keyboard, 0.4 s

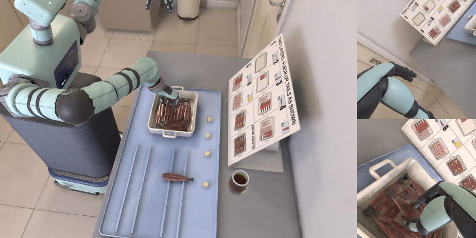R -42 784 639, -13 99 2, 98 13 -13, 11, tips 13 23 104, 13 57 105, 6 37 58. L -87 602 1016, 0 100 0, -98 0 20, 81, tips 13 10 103, 18 -89 104, 3 -90 105. Base. Camera 827, 0 81 59, 100 0 0

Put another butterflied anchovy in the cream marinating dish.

R> a2 f12 s1 x11
